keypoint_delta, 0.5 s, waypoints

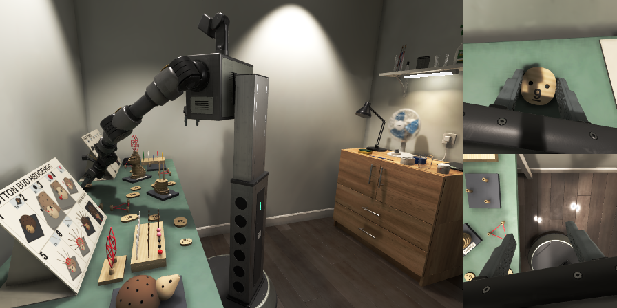R -268 159 1629, -13 97 22, 85 0 52, 72. L -781 454 1226, -65 76 0, 0 0 100, 47. Base. Camera 480, 0 22 98, 100 -2 0

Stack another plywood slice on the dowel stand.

R500500499501499500501499500 L656417514533501544490500572 B500500500
